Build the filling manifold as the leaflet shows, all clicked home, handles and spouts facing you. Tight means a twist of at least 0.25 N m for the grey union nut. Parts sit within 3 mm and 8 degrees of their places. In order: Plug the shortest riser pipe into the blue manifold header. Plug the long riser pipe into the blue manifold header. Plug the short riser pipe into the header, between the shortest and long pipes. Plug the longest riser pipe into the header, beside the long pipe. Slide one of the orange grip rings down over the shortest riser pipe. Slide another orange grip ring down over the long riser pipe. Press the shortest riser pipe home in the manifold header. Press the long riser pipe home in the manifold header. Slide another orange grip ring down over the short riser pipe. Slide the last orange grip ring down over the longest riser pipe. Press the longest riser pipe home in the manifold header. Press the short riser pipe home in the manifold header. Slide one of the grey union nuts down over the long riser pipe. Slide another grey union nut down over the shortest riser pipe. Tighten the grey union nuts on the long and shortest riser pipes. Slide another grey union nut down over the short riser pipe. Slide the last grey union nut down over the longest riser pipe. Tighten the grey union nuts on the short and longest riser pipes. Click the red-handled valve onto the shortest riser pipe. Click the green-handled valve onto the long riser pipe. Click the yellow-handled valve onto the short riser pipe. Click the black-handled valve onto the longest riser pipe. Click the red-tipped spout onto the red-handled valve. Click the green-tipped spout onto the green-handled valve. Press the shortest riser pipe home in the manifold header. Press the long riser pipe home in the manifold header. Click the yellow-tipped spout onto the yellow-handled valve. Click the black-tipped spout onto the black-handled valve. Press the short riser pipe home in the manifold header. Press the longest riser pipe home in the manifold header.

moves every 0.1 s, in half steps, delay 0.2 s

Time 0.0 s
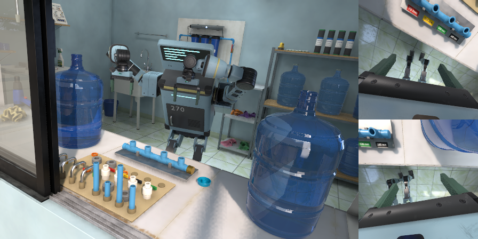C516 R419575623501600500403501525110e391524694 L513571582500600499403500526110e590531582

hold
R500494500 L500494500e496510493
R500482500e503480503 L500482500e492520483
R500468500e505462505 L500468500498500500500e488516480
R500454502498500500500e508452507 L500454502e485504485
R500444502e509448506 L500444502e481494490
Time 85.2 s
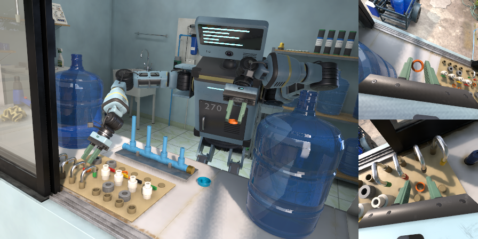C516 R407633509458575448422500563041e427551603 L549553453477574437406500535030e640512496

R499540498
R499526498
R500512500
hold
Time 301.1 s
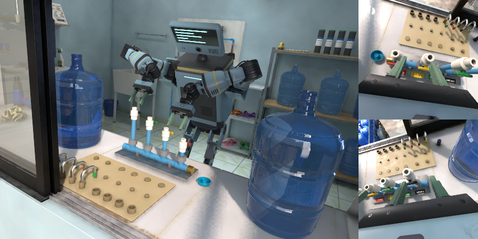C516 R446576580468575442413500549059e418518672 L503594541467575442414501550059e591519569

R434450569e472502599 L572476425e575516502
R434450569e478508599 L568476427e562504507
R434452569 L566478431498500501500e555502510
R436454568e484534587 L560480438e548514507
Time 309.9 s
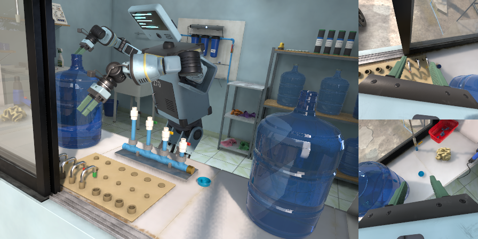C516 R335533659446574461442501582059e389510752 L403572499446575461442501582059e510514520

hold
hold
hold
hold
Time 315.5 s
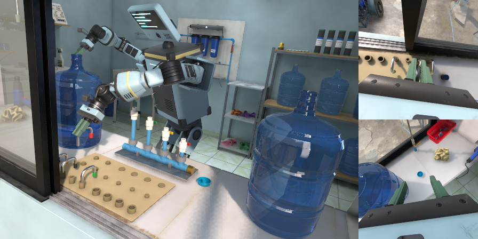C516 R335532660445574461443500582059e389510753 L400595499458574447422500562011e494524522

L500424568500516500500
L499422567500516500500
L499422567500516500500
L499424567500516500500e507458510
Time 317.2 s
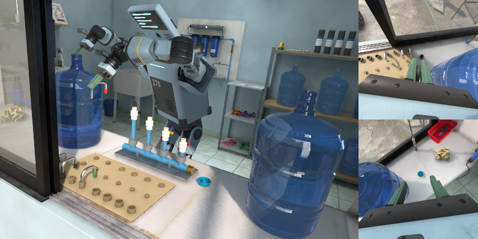C516 R336533658446575461442501581059e389510752 L403554535446575460441501581011e503502526

B451517550
B446519555
B443520559
B443520560
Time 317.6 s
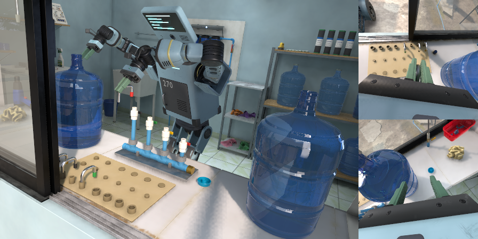C516 R358532643452574454431500573059e395510744 L440553529452574454431501572011e535502533

B445519558
B449518553
B456516545
B466512535
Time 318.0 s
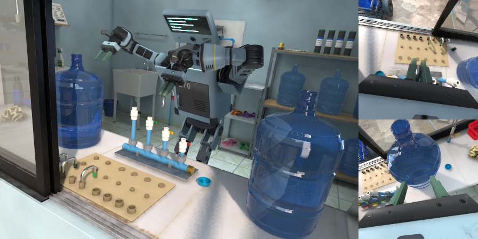C516 R388532626461574446419500559059e407510732 L490553529461574446419500559011e583502550

B476509525
B489504513
B502502507
B516502514
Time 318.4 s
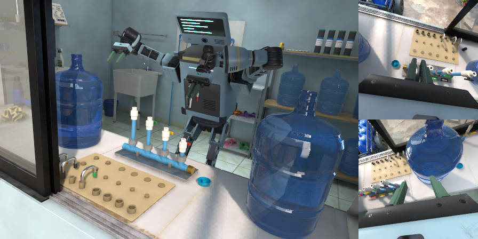C516 R406532620466574442414500551059e415510726 L517553534466574442414500551011e611502566

B530505528
B541509541
B550511550
B555512554
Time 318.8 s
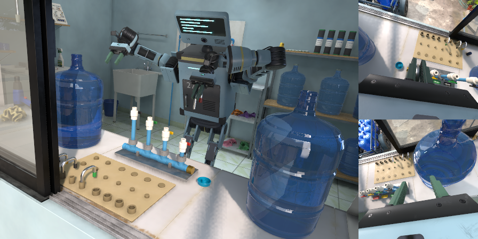C516 R406532603470574440411501545059e411510714 L522553524470574440411501545011e615502563

B557513556
B553512553
B547510547
B537508537
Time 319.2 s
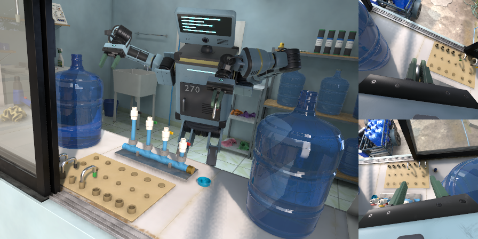C516 R415532555480574436405500530059e401510667 L543553496481574436404501530011e627502551

B524505525
B509502510
hold
hold
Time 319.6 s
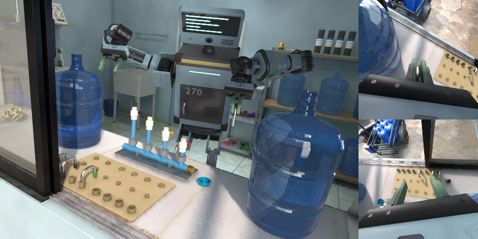C516 R425533526487575435402500520059e399510632 L558554481487575435402500520011e637502544

hold
hold
hold
hold
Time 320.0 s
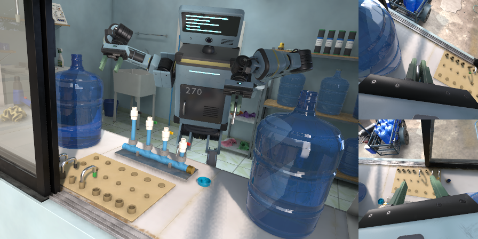C516 R424532529487574434402500520059e399510632 L557553483487574434402501520011e637502545

hold
hold
hold
R499512492500502500476
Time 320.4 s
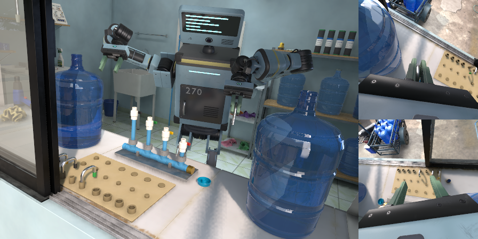C516 R424532529487574434402500520059e399510632 L557553483487574434402501520011e637502545

R497526482e497514484
R495548470500504500500e498522472
R491568459500508500500e499522466
R490578449500510500500e502514461
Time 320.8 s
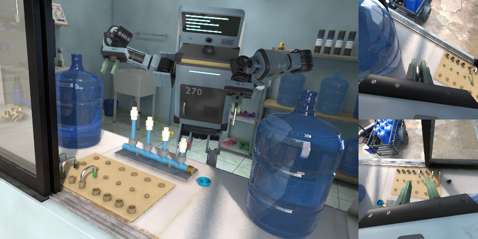C516 R424536526486574435402500521035e399512630 L557553483487574434402501520011e637502544

R490582447500510500500e507504456
R492584447500510500500
R492584447498510500500
R492582447498508500500
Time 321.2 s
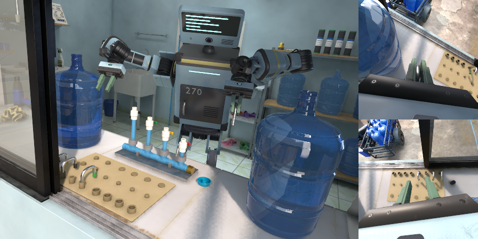C516 R422554515481575436404500528035e400514622 L557553483487574434402501520011e637502544

R490584447500508500500
R490584447500510500500e521514440
R492584447500510500500e525518437
R492582447498510500500e527524439
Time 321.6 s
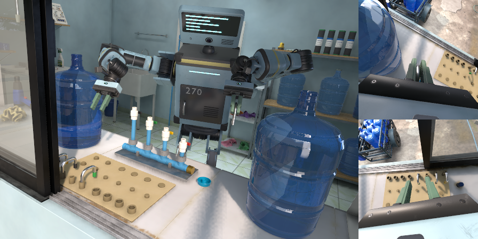C516 R420573503477575438406500535035e403518609 L557553483487574434402501520011e637502544

R490584449498510500500
R490584449500510500500
R490584447500510500500
R492582449500508502500
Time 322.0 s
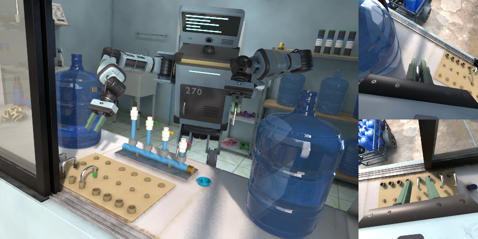C516 R418591491472575439409500542035e409523595 L557553483487574434402501520011e637502545

R492578453500508502500e544546448
R492570463498506500500e541542455
R494558475498504500500
R496536488
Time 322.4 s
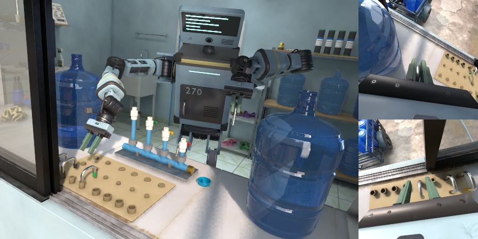C516 R416610481468575442412500548035e418534582 L557553483487574434402501520011e637502544

R500522498
hold
hold
R500500500
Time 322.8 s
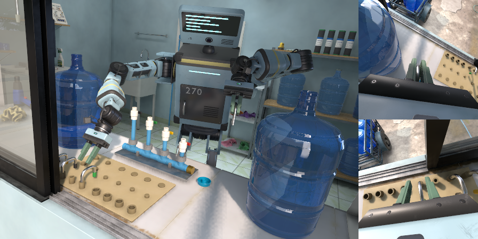C516 R416617478467574442413500549035e423540578 L557553483487574434402501520011e637502544

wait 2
R497510492
R494522487
R491536481
R489544480
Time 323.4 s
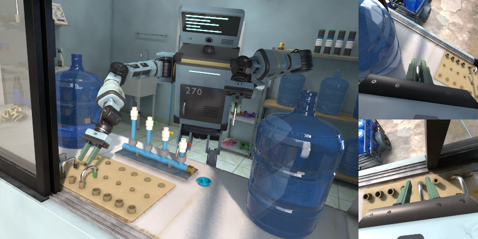C516 R415618478467574442413500549035e424541578 L557553483487574434402501520011e637502545

R492546487
R497540494
R500532498
R500522500
